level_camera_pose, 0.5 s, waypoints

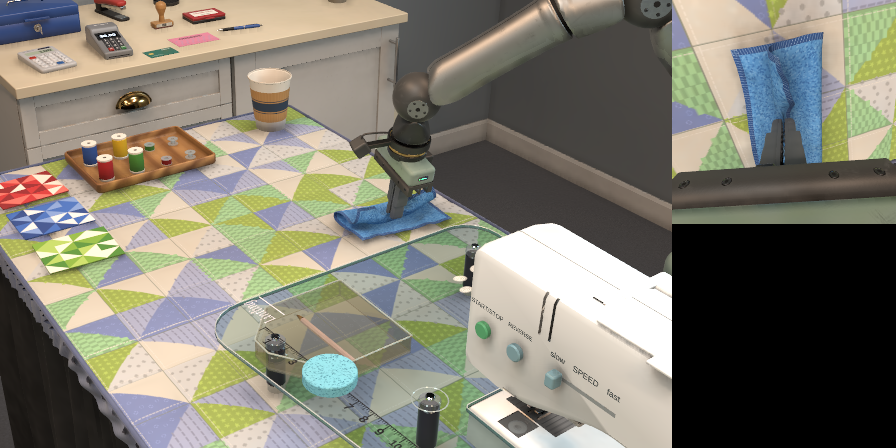R 113 723 1339, -10 98 18, -46 -21 86, 2. Camera 748, 1 49 87, 100 -2 0
R528681585490598518454479586002

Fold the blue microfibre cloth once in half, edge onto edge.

R529680583490598518454479586026
